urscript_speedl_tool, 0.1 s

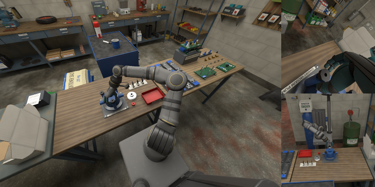R -191 526 363, 1 100 1, -77 2 -64, 38, tips 13 14 105, 21 65 105, 5 64 105. Base. Camera 659, 0 78 63, 100 0 0

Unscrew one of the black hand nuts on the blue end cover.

speedl(in_tool([-0.004, 0.000, -0.004, -0.03, 0.03, 2.09]), a=5)
rq_move(131)
set_thumb([0.000, 0.000, 0.000])
set_index([0.000, 0.000, 0.000])
set_middle([0.000, 0.000, 0.000])
set_base([0.000, 0.000, 0.00])
